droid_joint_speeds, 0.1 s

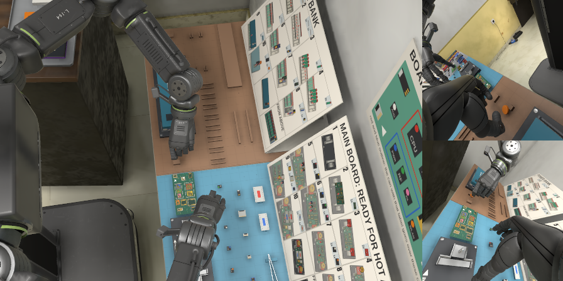R joints 93 49 -113 114 83 -33 1, 464 -94 932, 0 1 -100, 42 91 1, 81, tips 13 -10 103, 18 89 104, 3 90 105, -10 90 102, -24 88 86. L joints 84 47 -110 102 118 -47 -70, 427 119 878, 0 0 -100, 28 96 -1, 15, tips 14 -20 90, 14 -59 92, 5 -37 62, -8 -34 56, -18 -33 50. Torso joints 746. Base. Camera 417 -417 2140, 7 39 -92, 99 -16 1

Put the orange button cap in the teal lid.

[0.00, 0.00, 0.00, 0.00, 0.00, 0.00, 0.00, 0.00, 0.000, 0.000, 0.000, 0.000, 0.000, 0.000, 0.000, 0.000, 0.000, 0.000, 0.000, 0.000, 0.000, 0.000, 0.000, 0.03, -0.04, -0.02, 0.00, -0.05, -0.05, -0.02, 0.84, 0.000, -0.022, 0.000, 0.000, 0.019, -0.002, 0.000, 0.000, 0.000, 0.000, 0.000, 0.000, 0.000, 0.000, 0.000, 0.000, 0.000, 0.000, 0.00]
